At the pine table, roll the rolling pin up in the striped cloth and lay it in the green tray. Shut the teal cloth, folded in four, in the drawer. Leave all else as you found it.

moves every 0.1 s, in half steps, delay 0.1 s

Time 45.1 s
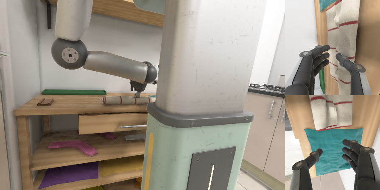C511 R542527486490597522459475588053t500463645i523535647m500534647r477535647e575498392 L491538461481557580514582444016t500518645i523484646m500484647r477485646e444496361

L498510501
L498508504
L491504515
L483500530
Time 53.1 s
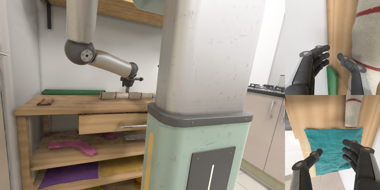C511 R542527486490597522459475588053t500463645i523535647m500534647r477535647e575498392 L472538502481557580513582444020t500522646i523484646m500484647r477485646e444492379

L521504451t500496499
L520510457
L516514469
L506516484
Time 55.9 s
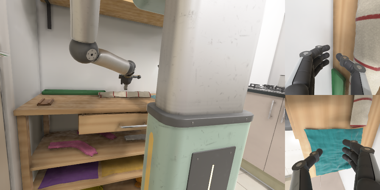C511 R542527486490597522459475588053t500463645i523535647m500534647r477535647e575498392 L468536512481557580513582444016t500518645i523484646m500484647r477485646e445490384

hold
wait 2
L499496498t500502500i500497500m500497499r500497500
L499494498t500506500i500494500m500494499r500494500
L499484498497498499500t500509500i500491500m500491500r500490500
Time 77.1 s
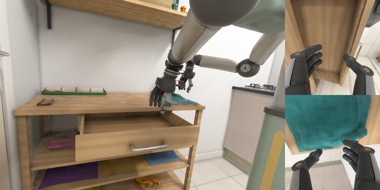C511 R583535518497600509466490593055t500463645i523536647m500536647r477535647e639490442 L520543409479597514533520408055t500538645i523464647m500465646r477464647e528471309

L520468610498500494500
L516476611500502496500
L516484615500500496500
L516490615498500494500
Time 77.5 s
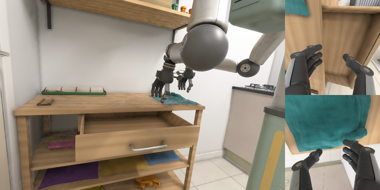C511 R583535518497599509466490593055t500463645i523536647m500536647r477535647e639490442 L524537434484598513533518407055t500538645i523464647m500465646r477464647e533489333

L513494615498500494500
L516494615498500494500
L516494615498500494500
L516494615500500493500
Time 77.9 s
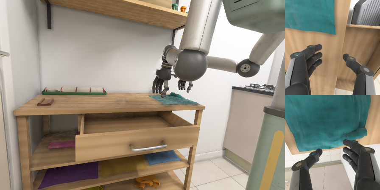C511 R583535518497599509466490593055t500463645i523536647m500536647r477535647e639490442 L527536460488599511534514407055t500538645i523464647m500465646r477464647e536497361

L515494614500500493500
L514494612498500494500
L514494607498500494500
L512494601501500494500
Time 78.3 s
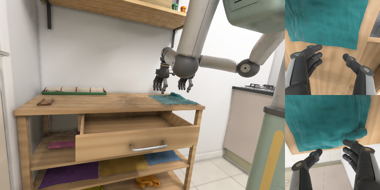C511 R583535518497600509466490593055t500463645i523536647m500536647r477535647e639490442 L531535485494599509535511407055t500538645i523464647m500465646r477464647e539496388

L510496576500500496500
L506496546501498497500
L503496519
hold
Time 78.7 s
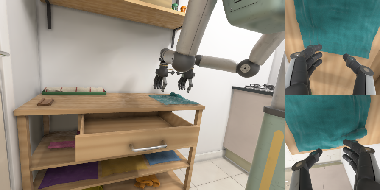C511 R583535518497600509466490593055t500463645i523536647m500536647r477535647e639491442 L533535500497600508536509407055t500538645i523464647m500465646r477464647e542491405

hold
hold
R500506500t500501500i500499500m500499500 L499506498
R500514500497500499500 L501514497497500499500t500499500i500501500m500501500r500501500
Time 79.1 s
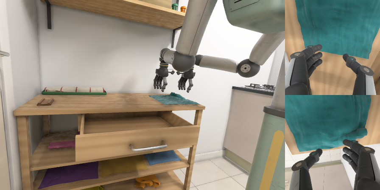C511 R583535518497599509466490593055t500463645i523536647m500536647r477535647e639491442 L533535500497600509536510407055t500538645i523464647m500465646r477464647e542490405

R499526498496498498500 L502526496496500498500
R496534498494498499500 L502534496496500498500
R496540498494498499500 L501540494494500499500
R494544499494496499500 L501544494494498499500
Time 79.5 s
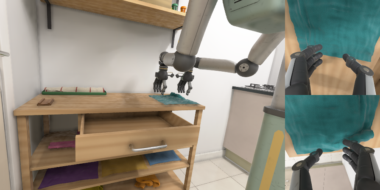C511 R583541518498600506465494593054t500463645i523535647m500535647r477535647e637490442 L533541500498600506536506407054t500537645i523465647m500465646r477465647e543490406

R497544499493496497500 L502542496493498497500
R497538499 L502538496
R497526499497498499500 L502528496497500499500
R499516498 L501518494497500499500
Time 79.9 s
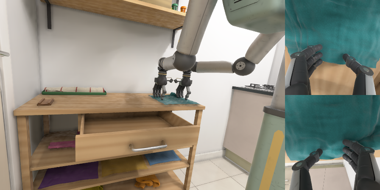C511 R582551518499600502463498593054t500463645i523535647m500535647r477535647e633489443 L533551499499600502537502407054t500537645i523465647m500465646r477465647e543489408

R501506497 L501506497
R502504496499500498500
hold
Rt500499500r500499500
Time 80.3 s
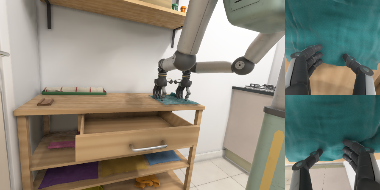C511 R582552518500600501462499592053t500464645i523535647m500535647r477535647e632488444 L533552499500600501537501407054t500537645i523465647m500465646r477465647e543489408

hold
R502506496500500500500
R502506496501500502500 L501504497
hold
Rm500500499 L501506497t500500501
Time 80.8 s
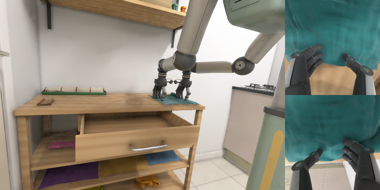C511 R582552518499600502462498592054t500464645i523535647m500535647r477535646e633488443 L533552499500600501537501407054t500537645i523465647m500465646r477465647e543489408

hold
Li500500499
hold
Rm500500501
L501506497500500500500
L501506497497500499500i500500501
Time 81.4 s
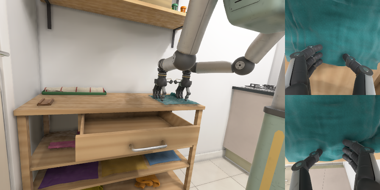C511 R582552518499600502462498592054t500463645i523535647m500535646r477535646e632488443 L533552499500600501537501407054t500537645i523465646m500465646r477465647e543489409

Rt500499501
L501504497
Rr500500501 Lm500499500
hold
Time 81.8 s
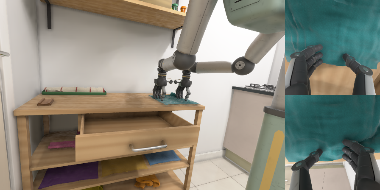C511 R581552518499600502462498592054t500463645i523535647m500535647r477535647e632488443 L533552499500600500537500407054t500537645i523465646m500466646r477465646e543489409

Lt500499499
R502506496 Li500499500
Rr500501500
Rt500502500i500498500m500498500r500498500 Lt500498499i500501500m500501500r500501500
Rt500505500i500495500m500495500r500494500 Lt500495500i500505500m500504500r500505500
Rm500495500 L501506497
Rt500505500i500495500m500494500 Lm500505500
Rt500505500i500495500m500494500r500494500 Lt500496500i500505500m500504500r500505500
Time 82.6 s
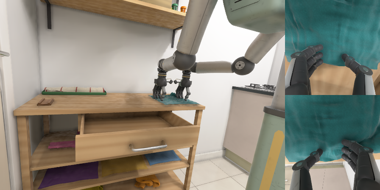C511 R581552518499600502462498592049t500465645i523532647m500532647r477532647e632488443 L533552499500600500537500407048t500533645i523467646m500467646r477467646e543489409

Rt500505500i500495500m500494500r500494500 Lt500496500m500504500
Rt500505500i500495500m500494500r500494500 Lt500496500i500504500m500504500r500504500
Rt500505500i500495500m500494500r500494500 Lt500496500i500504500m500504500r500504500
Rt500506500i500495500m500494500r500494500 Lt500496500i500504500m500504500r500504500
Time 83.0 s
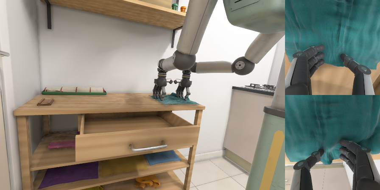C511 R581552518499600502462498592039t500468645i523526647m500525647r477526647e632488443 L533552499500600500537500407041t500530645i523471646m500471646r477471646e543489409

Ri500495500m500494500r500494500 Lt500496500i500504500m500504500r500504500
Rt500506500i500495500m500494500r500494500 Lt500496500i500504500m500504500r500504500
Rt500506500i500495500m500494500r500495500 Lt500496500i500504500m500504500r500504500
Ri500495500m500494500r500495500 Lt500496501i500504501m500504501r500504501
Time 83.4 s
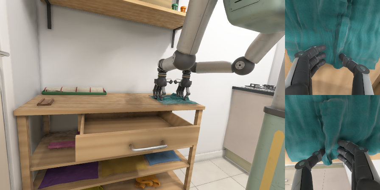C511 R581552518499600501462498592029t500472645i523521647m500519647r477520647e632488443 L533552499500600500537500407033t500526645i523475646m500475646r477475646e543489409

Rt500505500i500495500m500494500r500495500 Lt500496501i500504501m500504501r500504501
Rt500505500i500494500m500494500r500495500 L501508494500500500500t500496500i500504500m500504500r500504500
Rt500505500i500494500m500494500r500495500 L501508494t500494500i500505500m500505500r500505500
Rt500505500i500494500m500494500r500495500 Lt500494500i500505500m500505500r500505500
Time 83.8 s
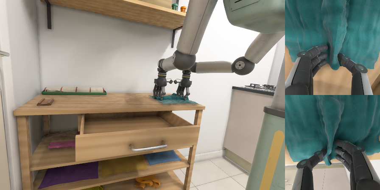C511 R581552518499600502462498592018t500476645i523515647m500512647r477514647e632488443 L533552499500600500537500407026t500522645i523479647m500479647r477479647e543489409

Rt500505500i500494500m500494500r500495500 L501506497i500505500m500505500
Rt500505500i500494500m500494500r500495500 Lt500495500i500505500m500505500r500505500
Rt500505500i500494500m500494500r500495500 Lt500495500i500505500m500505500r500505500
Rt500505500i500494500m500494500r500495500 L499504498t500495500i500505500m500505500
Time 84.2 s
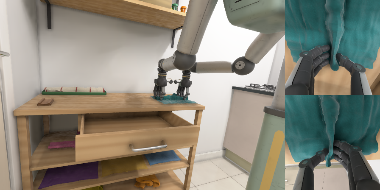C511 R581552518499600502462498592007t500481645i523509647m500506647r477509647e632488443 L533552499500600500537500407016t500518645i523485646m500484647r477484646e543489409

Rt500505500i500494499r500495500 Lt500495500i500505500m500505500r500504500
Rt500505500i500495499r500495500 Lt500495500i500505500m500505500r500505500
Rt500503499i500498499m500497498r500499499 L501506497t500495500i500505500m500505500
Rt500508497i500496498m500494497r500497498 Lt500495500i500505500m500505500r500504500
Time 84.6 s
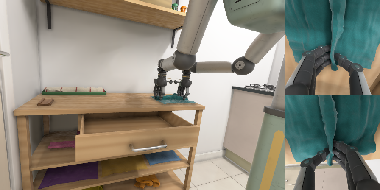C511 R581552519499600502462498592001t500484645i523502647m500503648r477503647e632488443 L533552499500600500537500407005t500513645i523490646m500490647r477489646e543489409

Rt500513495i500494498m500491496r500495498 Lt500495500i500505500m500505500r500504500
Rt500514494i500494497m500491496r500494497 Lt500495500i500505500m500505500r500504500
Rr500495498 L501506497t500499500i500505500m500503500r500505500
Ri500497499 L501506497i500505500m500501499r500505500
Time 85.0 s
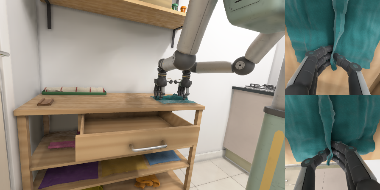C511 R581552518499600502462498592000t500486645i523498645m500502647r477499645e632488443 L533552499500600500537500407000t500510646i523495647m500492647r477494646e543489409

Rr500499500 Lr500505500
R503506498499500498500t500512495 Lt500495498i500502499m500504499r500501500
Lt500490496i500503498m500507498r500502498
Lt500485494i500505497m500509497r500504497
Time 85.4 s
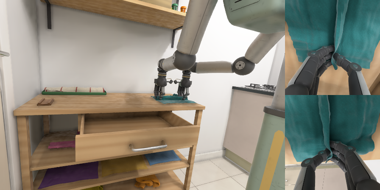C511 R581552518499600502462498592000t500486644i523496644m500503647r477497644e632488443 L533552499500600500537500407000t500510646i523498647m500492647r477498647e543489409

Lt500485493i500506497
hold
R503502498 L501502497
R502494499502500499500 L501494497501500502500
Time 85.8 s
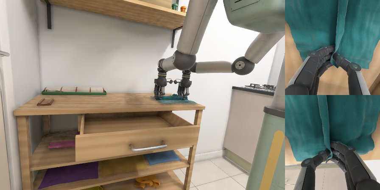C511 R581552518499600502462498592000t500486644i523496645m500503647r477497644e632488444 L533552499500600500537500407000t500509645i523500646m500492647r477501644e543489409

R500482500506502498500 L500482500504498507500m500510496
R499462498510502496500 L500462500506498510500
R493444497512500497500 L496446498507500512500
R483434496513500499500 L486436497510500512500
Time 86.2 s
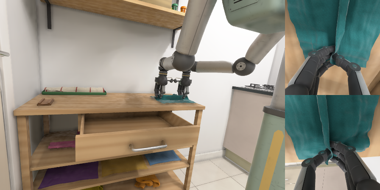C511 R581548519501600505463495593000t500487644i523496645m500503648r477497644e635489444 L533548499496600503538504408000t500508645i523501645m500491648r477501644e542490407

R472428497515500502500t500511495 L477430498513502509500
R462424496517500504500 L468426499513502509500
R459424495514500503500 L464424499513502509500
R456424495514500503500 L461424499514502510500
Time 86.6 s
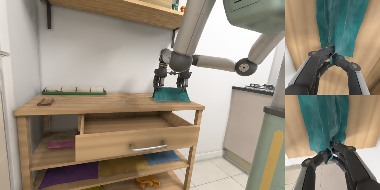C511 R576533519499599516463485591000t500488644i523496645m500503648r477497644e638489445 L528533499490599512537515408000t500507645i523501645m500491648r477501644e537491403

R455434496515502502500 L457434499513502509500
R447452495515502502500 L451454498511504510500
R450476492513500501500 L454478494508504509500
R462504481511500502500 L464504485510502508500
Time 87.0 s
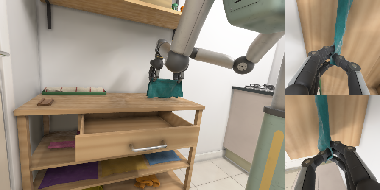C511 R566520518495596526464474590000t500488644i523496645m500503648r477497644e636486449 L517520499487596523535526410000t500507645i523501645m500491648r477501644e534492400

R478526469513502501500 L483526473511502510500
R503542456515502502500 L504542457511500510500
R518550446514500503500 L523550447513500509500
R525554439514500503500 L528554440513500509500
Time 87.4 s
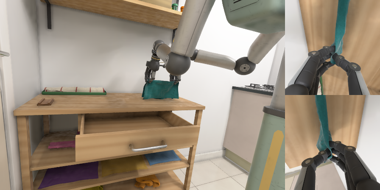C511 R561524513492594534465465587000t500488644i523496645m500503648r477497644e640488447 L512524494484594531532534412000t500507645i523501645m500491648r477501644e534495390

R523552438514500503500 L528554440511502510500
R523556438513500501500 L527558438511502510500
R522552441513500501500 L526556441511500507500
R522552441513500501500 L526556441511500507500
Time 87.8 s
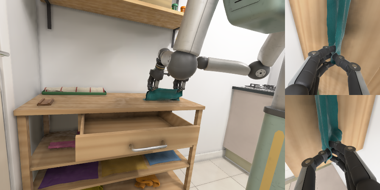C511 R566536499488590543466456583000t500488644i523496645m500504648r477497644e655492443 L517536481480590540530544415000t500507645i523501645m500491648r477501644e531497369

R520548442513500501500 L525552442511500507500
R518540450513502501500 L522544448510500508500
R515532460513502501500 L517534459510500508500
R508520476509502499500 L512522474507500507500
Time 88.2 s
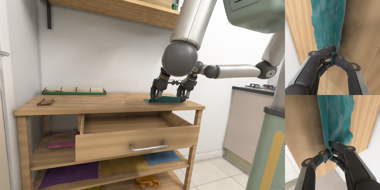C511 R570546487484585550467447578000t500488644i523496645m500504648r477497644e665491446 L522546469478585548528552420000t500507645i523502645m500491648r477501644e524493352

R504510488505502497500 L505512485
R502502496503502498500 L503504493500498504500
hold
hold
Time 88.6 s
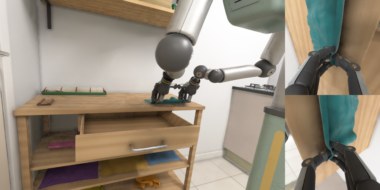C511 R572550483483582554468444576000t500488644i523496645m500504648r477497644e666489450 L524550465477583551527556421000t500507645i523502645m500491648r477501644e520491349

hold
Rt500510496i500500499m500491496r500501500 Lt500490495i500501499m500509496r500498500
R498496501t500501498i500511501m500502498r500511502 L500496500t500504499i500488502m500497499r500486503
R499492498t500489500i500525502m500516499r500523503 L502494499t500522501i500470502m500481499r500476503
R501490497t500482501i500529502m500518499r500525502 L502492499t500530500i500465501m500478499r500464502
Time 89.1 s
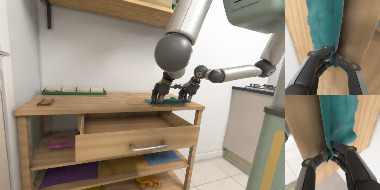C511 R572549483483582554468444576000t500488644i523500645m500505647r477501645e666489450 L524549465477583551527556422000t500508644i523497646m500490647r477496645e519491349

R499490498t500482501m500519499r500520501 L502492496t500529501m500479500
R500488496t500488501i500514500m500515500r500514500 L502490496i500483500m500484500
R502482492498502497500m500509500 L505484492497500502500t500513500i500492500m500491500
R502472489495502496500i500503500 L504476488494498502500t500511500
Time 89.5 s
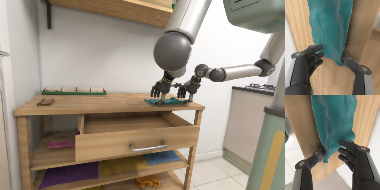C511 R572547482483583554468444576036t500472645i523526646m500525646r477525646e667488452 L524547464477583551527556422049t500534645i523466647m500466647r477465647e519491348

R504458488491504494500t500499500 L506462487492496498500t500505500
R508450486489504493500 L508454486489494498500t500501500
R515454493489504493500 L511458495490484495500
R518464503491502494500 L514470508492472491500t500498500
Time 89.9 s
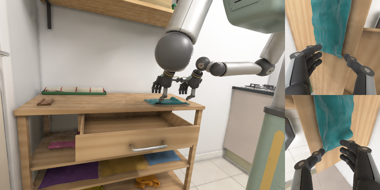C511 R574539479486587548467450580040t500470645i523528646m500528646r477528646e667487453 L526539461478586546531550419059t500540645i523463647m500463647r477463646e519491347

R524476511495502496500 L516484521493460488500
R528486518496502498500 L516492530493450485500
R530490521496500498500 L516496530497448483500
R531492518494500499500 L523496528498450482500
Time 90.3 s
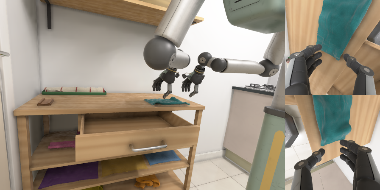C511 R579535482488589543467455583040t500470645i523528646m500528646r477528646e671488450 L529536466476590535560542432058t500539645i523463647m500463647r477463646e512491363

R532490517494500499500 L523496528498450482500
R532490517496500498500 L523496528497450483500
R532490520497500499500 L524496530497450483500
R532490520496500500500 L522496531498450482500
